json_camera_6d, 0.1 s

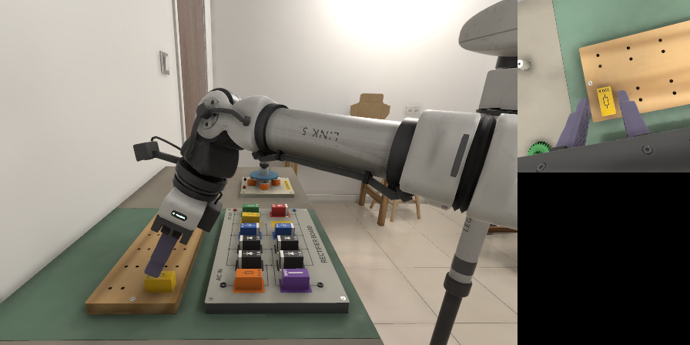R -144 124 380, -47 85 25, -2 -29 96, 37. Base. Camera 307, 1 -96 -29
{"arm": {"position": [-0.144, 0.124, 0.380], "rotation": [-0.880, -0.450, -0.152, -0.018, -0.288, 0.958], "gripper": 0.037}, "base": [0.000, 0.000, 0.000]}

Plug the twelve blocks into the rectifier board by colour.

{"arm": {"position": [-0.148, 0.128, 0.382], "rotation": [-0.880, -0.450, -0.152, -0.018, -0.288, 0.957], "gripper": 0.037}, "base": [0.000, 0.000, 0.000]}
